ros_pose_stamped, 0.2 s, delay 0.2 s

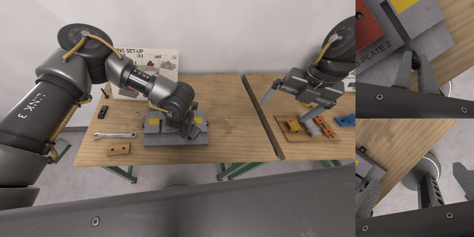R 334 -374 312, 0 0 -100, -64 -77 0, 110. L 396 -103 103, 24 -28 -93, -76 -65 0, 11. Base. Camera 121 -10 638, 55 -6 -83, -12 -99 0
right_pose: {position: {x: 0.3337, y: -0.3740, z: 0.3124}, orientation: {x: -0.940, y: 0.342, z: -0.001, w: 0.000}}
right_gripper: {position: 0.1100}
left_pose: {position: {x: 0.3964, y: -0.1029, z: 0.1028}, orientation: {x: 0.891, y: -0.413, z: 0.172, w: 0.079}}
left_gripper: {position: 0.0109}
base: {forward: 0.0000, left: 0.0000, turn_left: 0.000}

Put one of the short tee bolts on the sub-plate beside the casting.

right_pose: {position: {x: 0.3338, y: -0.3730, z: 0.3131}, orientation: {x: -0.940, y: 0.342, z: -0.001, w: 0.000}}
left_pose: {position: {x: 0.3963, y: -0.1137, z: 0.1006}, orientation: {x: 0.891, y: -0.413, z: 0.174, w: 0.081}}
left_gripper: {position: 0.0004}
